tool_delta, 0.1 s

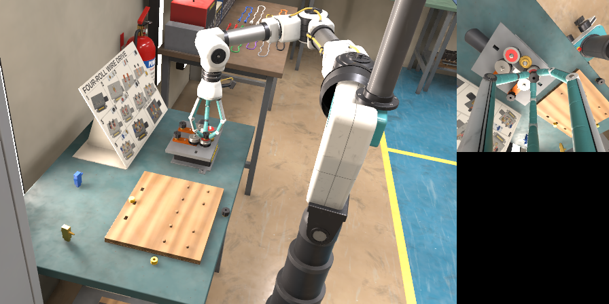R 23 799 1239, 1 100 0, 2 0 -100, 18, tips 0 -15 198, 17 6 199, -12 8 198. Camera 918, 7 57 82, 99 -12 0

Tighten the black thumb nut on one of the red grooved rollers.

R501501500500500499485t501513496i470500491m514484492
